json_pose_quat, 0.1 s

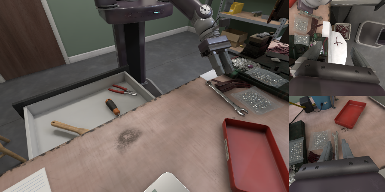R 714 35 261, 79 -4 -61, -5 -100 0, 32. L 463 196 396, 19 -29 -94, -98 -5 -19, 94. Camera 1006 -410 542, -69 31 -65, 43 90 -2
{"right": {"position": [0.714, 0.035, 0.261], "rotation": [0.014, 0.897, -0.022, 0.442], "gripper": 0.032}, "left": {"position": [0.463, 0.196, 0.396], "rotation": [0.036, 0.703, -0.689, 0.173], "gripper": 0.094}}

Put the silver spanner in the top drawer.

{"right": {"position": [0.733, 0.049, 0.258], "rotation": [0.014, 0.885, -0.036, 0.464]}, "left": {"rotation": [0.037, 0.702, -0.690, 0.173]}}
